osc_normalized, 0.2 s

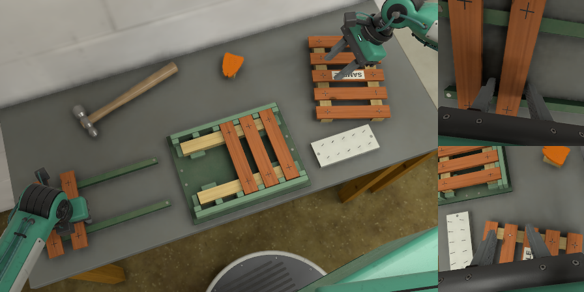R 551 -372 153, 7 49 -87, 99 -14 0, 48. L 514 366 21, 0 1 -100, -18 -98 0, 50. Base. Camera 198 132 1060, 30 -16 -94, -45 -89 0

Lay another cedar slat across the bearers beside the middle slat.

[0.000, 0.000, 0.000, 0.000, 0.000, 0.000, 0.12, 0.001, 0.001, -0.007, 0.000, 0.000, 0.000, 0.09, 0.000, 0.000, 0.000]
